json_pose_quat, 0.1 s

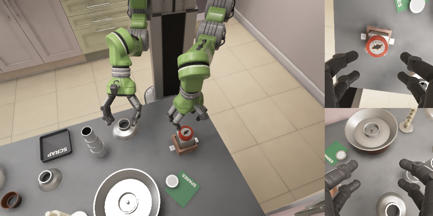R 581 -330 236, 62 -16 -77, -25 -97 0, 64, tips 18 -40 147, 18 40 146, -18 40 146, -18 -40 146. L 604 -109 209, 0 0 -100, 28 -96 0, 65, tips 18 41 146, 18 -40 147, -18 -40 147, -18 41 147. Base. Camera 964 -254 828, -56 9 -82, 19 98 -2
{"right": {"position": [0.581, -0.330, 0.236], "rotation": [0.045, 0.932, -0.119, 0.339], "gripper": 0.064, "thumb": [0.018, -0.040, 0.147], "index": [0.018, 0.040, 0.146], "middle": [-0.018, 0.040, 0.146], "ring": [-0.018, -0.040, 0.146]}, "left": {"position": [0.604, -0.109, 0.209], "rotation": [0.000, -0.990, -0.144, 0.000], "gripper": 0.065, "thumb": [0.018, 0.041, 0.146], "index": [0.018, -0.040, 0.147], "middle": [-0.018, -0.040, 0.147], "ring": [-0.018, 0.041, 0.147]}, "base": [0.000, 0.000, 0.000]}

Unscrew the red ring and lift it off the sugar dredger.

{"right": {"position": [0.581, -0.330, 0.215], "gripper": 0.065, "index": [0.018, 0.040, 0.147], "middle": [-0.018, 0.040, 0.147], "ring": [-0.018, -0.040, 0.147]}, "left": {"position": [0.604, -0.108, 0.187], "gripper": 0.066, "thumb": [0.018, 0.042, 0.147]}}
